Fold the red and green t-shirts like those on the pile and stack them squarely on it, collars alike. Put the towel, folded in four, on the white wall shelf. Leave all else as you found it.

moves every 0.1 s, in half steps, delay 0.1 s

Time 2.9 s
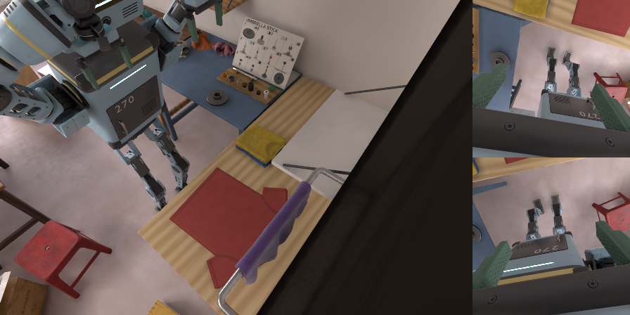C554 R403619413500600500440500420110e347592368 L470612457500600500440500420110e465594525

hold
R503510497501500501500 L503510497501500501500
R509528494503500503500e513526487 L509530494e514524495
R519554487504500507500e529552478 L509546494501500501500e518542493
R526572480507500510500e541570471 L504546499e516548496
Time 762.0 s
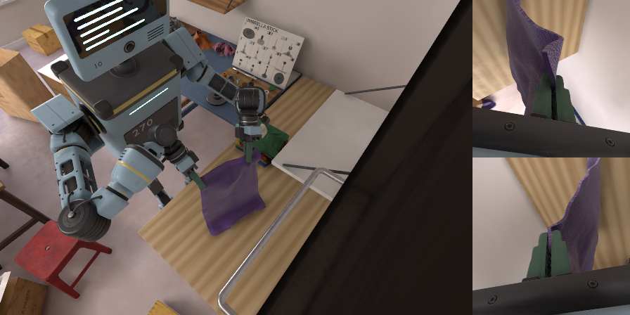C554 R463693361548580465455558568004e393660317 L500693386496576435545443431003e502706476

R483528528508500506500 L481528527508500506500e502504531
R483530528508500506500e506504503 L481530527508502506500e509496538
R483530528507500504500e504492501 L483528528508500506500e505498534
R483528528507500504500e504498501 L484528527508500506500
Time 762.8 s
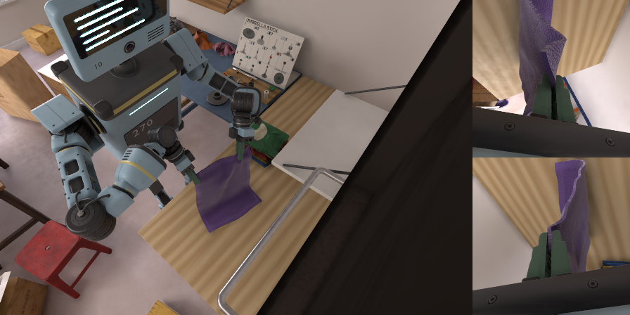C554 R455706373542587474451545574004e396664319 L492705398490582444549455425003e501710488

R483530528508500506500 L483530525508500506500
R483530528511500506500 L481530527508502506500
R483530525511500506500 L483530528511500506500
R483530525510500507500 L483528528513500507500e500496525
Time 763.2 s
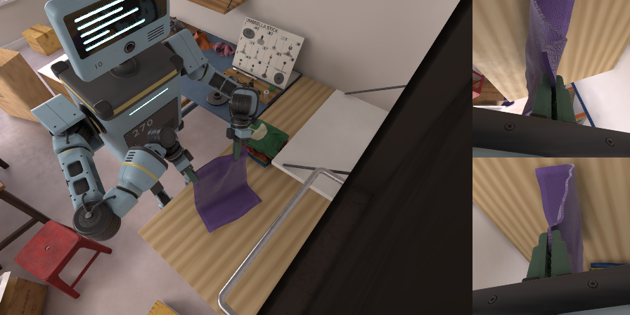C554 R451712379538590480449538577004e397668320 L489712404486585449550461423003e500712493

R483530528510500507500 L481528527511500509500e508488531
R483530528510500507500 L484530527510500507500e504492530
R483530528510500507500 L483532528513500507500
R484528527511500506500 L481528527511500506500
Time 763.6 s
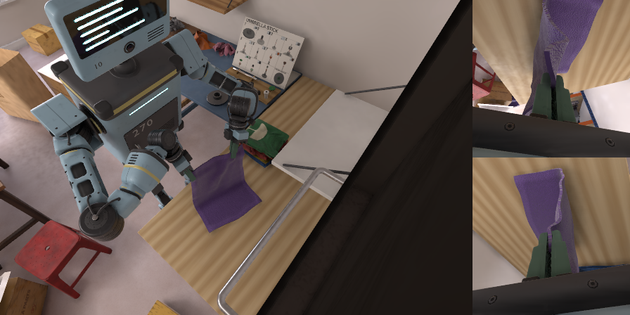C554 R447719385533593487448530580004e398674322 L485718409482588456552471420003e500711499

R483530525511500506500 L481528527510500507500
R481530527511500506500 L484528527511500509500
R483526525510500507500 L486528525510500507500
R490518515 L490518515507500504500
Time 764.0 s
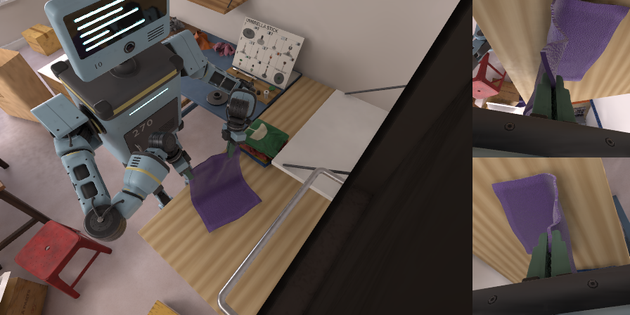C554 R444725391529595495446521582004e397679323 L481724415477590463554480418003e498712503

hold
hold
L500500500
hold
